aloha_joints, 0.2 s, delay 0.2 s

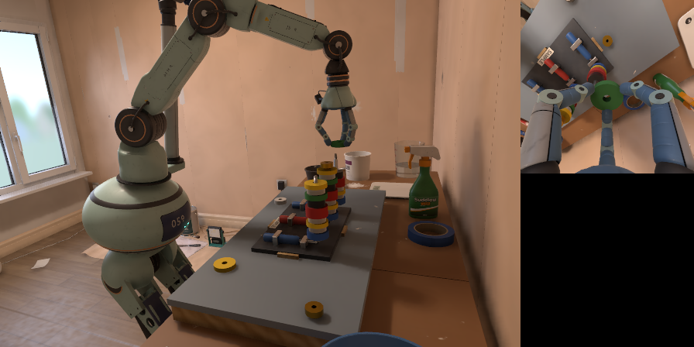R joints -15 28 78 -2 65 -4, 538 146 1026, 0 1 -100, 94 34 1, 43, tips 0 -30 146, 26 14 146, -26 15 146. Torso joints 263. Base. Camera 713 -818 1196, -39 88 -25, 92 38 -8
[-0.262, 0.496, 1.356, -0.031, 1.141, -0.078, 0.30, 0.000, -0.030, 0.146, 0.026, 0.014, 0.146, -0.026, 0.015, 0.146, 0.263, 0.000, 0.000, 0.000]

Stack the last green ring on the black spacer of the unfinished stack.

[-0.217, 0.461, 1.421, -0.028, 1.115, -0.122, 0.20, 0.000, -0.025, 0.145, 0.019, 0.011, 0.144, -0.018, 0.010, 0.144, 0.263, 0.000, 0.000, 0.000]
